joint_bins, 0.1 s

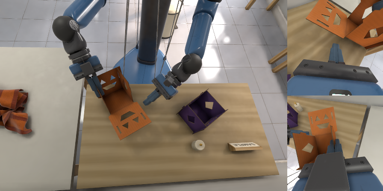R joints 6 -5 105 37 -66 -51, 530 -140 103, 58 49 -65, 64 -77 -1, 6. L joints -9 -7 92 44 -45 123, 509 40 36, 57 -58 -57, -71 -70 0, 0. Torso joints 731. Base. Camera 731 13 620, -39 1 -92, -16 98 8

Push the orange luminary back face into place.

134 136 120 137 115 111 0 128 128 128 128 128 128 0 128 128 128 128
